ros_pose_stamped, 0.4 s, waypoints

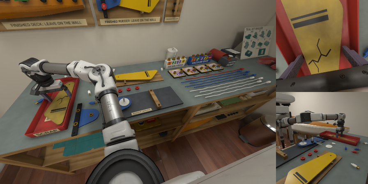R 771 339 22, 0 0 -100, 2 100 0, 107. Base. Camera 248 -23 474, 68 -20 -71, -29 -96 0
pose: {position: {x: 0.7710, y: 0.3386, z: 0.0220}, orientation: {x: -0.011, y: -1.000, z: 0.000, w: 0.001}}
gripper: {position: 0.1070}
base: {forward: 0.0000, left: 0.0000, turn_left: 0.000}

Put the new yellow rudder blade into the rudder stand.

pose: {position: {x: 0.7721, y: 0.3308, z: 0.0936}, orientation: {x: 0.036, y: -0.999, z: -0.001, w: 0.000}}
gripper: {position: 0.1100}
